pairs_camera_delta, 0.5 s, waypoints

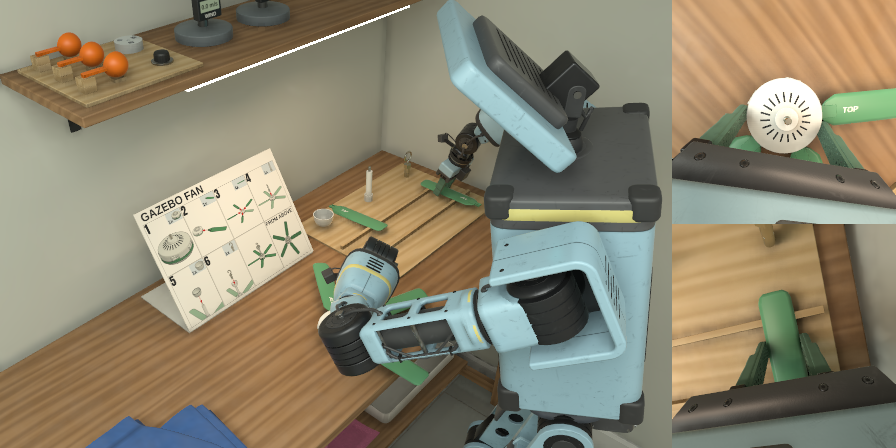R 324 -109 2049, -26 63 73, 67 -42 61, 45. L 17 227 1545, -34 75 56, 11 -56 82, 97. Base. Camera 1098, 0 -82 -57

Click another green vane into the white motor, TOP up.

R: position x=-5 y=-18 z=-19 rotation rx=+0.0 ry=+0.3 rz=+0.5 grip=-10 | L: position x=+0 y=-1 z=-1 rotation rx=+0.0 ry=+3.7 rz=+2.5 grip=-10
